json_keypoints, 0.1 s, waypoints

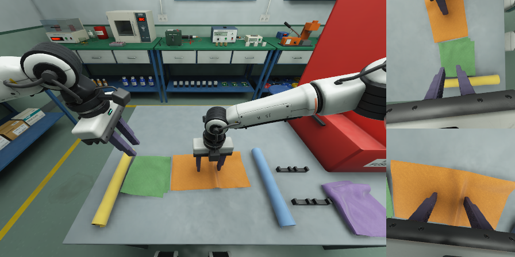R 414 -64 814, 1 0 -100, 5 -100 0, 72. L 400 192 971, 10 -14 -99, -100 -1 -10, 30. Base. Head 0 45. Camera 151 0 1304, 71 0 -71, 0 -100 0
{"right": {"points": [413.1, -63.7, 934.1, 411.4, -17.6, 814.1, 416.1, -109.8, 814.1]}, "left": {"points": [387.9, 208.9, 1089.3, 374.7, 192.1, 968.6, 424.5, 192.7, 973.5]}, "base": [0.0, 0.0, 0.000], "head": [0.001, 0.785]}

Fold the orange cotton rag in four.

{"right": {"points": [413.3, -64.6, 932.1, 411.5, -23.2, 812.2, 415.7, -105.4, 811.9]}, "left": {"points": [387.2, 208.3, 1088.6, 374.5, 191.5, 967.8, 424.3, 191.9, 972.9]}, "base": [-1.0, 0.0, 0.000], "head": [-0.008, 0.785]}
